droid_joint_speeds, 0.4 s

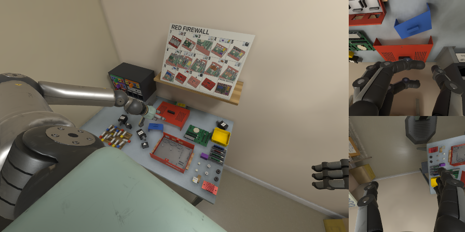R joints 152 53 -126 131 -81 37 70, 384 -271 1329, 0 0 -100, 0 100 0, 126, tips 0 -75 145, 23 74 147, 0 74 147, -23 74 147. L joints 38 88 -70 117 -25 -27 10, 498 440 1030, 58 0 -81, 1 100 1, 110, tips 0 66 145, 23 21 120, 0 -62 147, -23 21 120. Torso joints 931. Base. Camera 118 44 1654, 53 36 -76, 56 -83 0

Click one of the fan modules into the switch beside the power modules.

[0.00, 0.00, 0.00, 0.00, 0.00, 0.00, 0.00, 0.00, 0.000, 0.000, 0.000, 0.000, 0.000, 0.000, 0.000, 0.000, 0.000, 0.000, 0.000, 0.000, 0.19, -0.59, 0.00, -0.19, -0.20, -0.30, -0.06, 0.13, 0.000, 0.000, 0.000, 0.000, 0.002, -0.019, 0.000, 0.000, 0.000, 0.000, 0.002, -0.019, -0.001, 0.000, 0.000, 0.000]
